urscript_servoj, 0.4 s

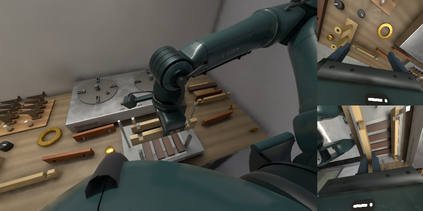R joints 110 37 -101 136 -79 79 6, 284 -104 990, 1 0 -100, 100 0 1, 11. L joints 123 69 -118 91 101 -93 38, 451 430 1038, 0 0 -100, 32 -95 0, 110. Torso joints 390. Base. Head -18 48. Camera 104 -24 1316, 64 -21 -74, -31 -95 0
servoj([1.9157, 0.6452, -1.7702, 2.3719, -1.3757, 1.3861, 0.1096]) # right
rq_move(229) # right
servoj([2.1419, 1.2076, -2.0530, 1.5950, 1.7627, -1.6215, 0.6714]) # left
rq_move(0) # left
set_torso([0.390])
set_base([0.000, 0.000, 0.0000])
set_head([-0.3139, 0.8365])

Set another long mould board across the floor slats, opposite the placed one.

servoj([1.7719, 0.6245, -1.8934, 2.3630, -1.5979, 1.3115, 0.1522]) # right
rq_move(254) # right
set_base([0.000, 0.000, -0.0002])
